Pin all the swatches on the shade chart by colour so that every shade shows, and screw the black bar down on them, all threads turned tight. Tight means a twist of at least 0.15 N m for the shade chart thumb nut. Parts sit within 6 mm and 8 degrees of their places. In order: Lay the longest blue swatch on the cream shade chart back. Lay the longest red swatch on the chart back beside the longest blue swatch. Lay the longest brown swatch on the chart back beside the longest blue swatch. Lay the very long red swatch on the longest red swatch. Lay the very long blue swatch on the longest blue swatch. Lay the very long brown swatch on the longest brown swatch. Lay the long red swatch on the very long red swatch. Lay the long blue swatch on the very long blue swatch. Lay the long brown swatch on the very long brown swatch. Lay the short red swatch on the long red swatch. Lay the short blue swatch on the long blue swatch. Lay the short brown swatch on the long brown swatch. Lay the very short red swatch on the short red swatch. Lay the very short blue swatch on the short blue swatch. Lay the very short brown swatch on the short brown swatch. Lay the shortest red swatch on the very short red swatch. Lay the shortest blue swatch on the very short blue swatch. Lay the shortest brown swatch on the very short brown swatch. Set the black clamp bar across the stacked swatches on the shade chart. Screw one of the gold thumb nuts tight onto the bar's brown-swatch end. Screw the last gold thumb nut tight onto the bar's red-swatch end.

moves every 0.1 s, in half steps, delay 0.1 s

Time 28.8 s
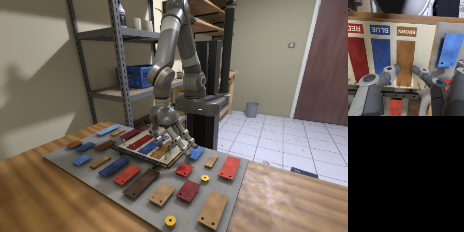C520 R489590402500600504585502448029t500473676i530624657m500525678r470624657e507457472

R546472477
R576482462498500499500
R594492453
R597496452
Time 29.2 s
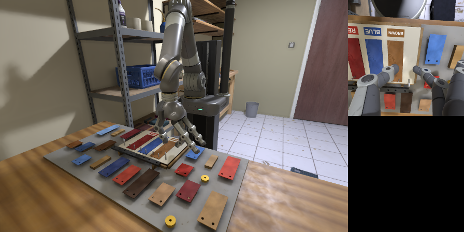C520 R499584397500600504585502448035t500470676i530624658m500528679r470624658e511456473

R597500452498500499500
R597500450
R599500451496500500500
R597502452
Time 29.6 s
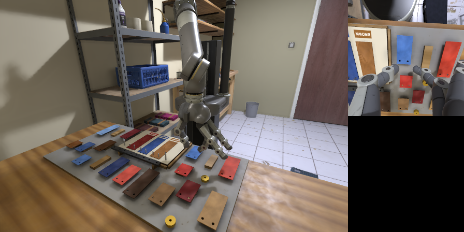C520 R520584386500600503585501447035t500470676i530624658m500528679r470624658e516458465

R596502453
R591506454498500499500
R577516460496500498500
R560522470
